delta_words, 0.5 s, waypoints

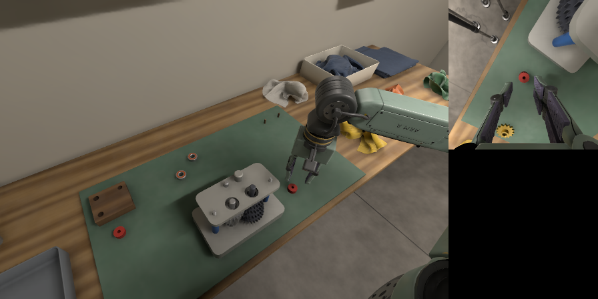R 210 493 343, 0 100 0, -92 0 40, 40. Base. Camera 1421, 1 75 66, 100 -1 0

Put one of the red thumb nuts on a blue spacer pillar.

R left 2 down 48 near 1 ccw 1 B500500500
